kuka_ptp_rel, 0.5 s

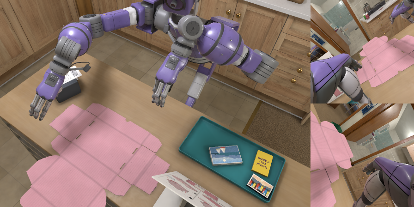R joints 134 23 -74 59 54 -70 7, 771 -164 147, 28 -35 -89, 91 39 14, 96, tips 15 -12 123, 21 106 124, 4 106 125, -13 107 122. L joints 153 50 -75 106 85 -98 55, 523 180 222, 0 0 -100, -100 0 0, 96, tips 15 12 123, 21 -106 124, 4 -106 125, -13 -107 122. Torso joints 259. Base. Camera 1008 471 864, -51 -35 -79, -56 83 0

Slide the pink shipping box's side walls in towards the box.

R: PTP_REL {A1 -0.67, A2 -2.43, A3 5.36, A4 -8.02, A5 7.61, A6 -11.61, A7 15.28}
L: PTP_REL {A1 -0.06, A2 -0.01, A3 -0.02, A4 -0.01, A5 -0.04, A6 0.04, A7 0.00}
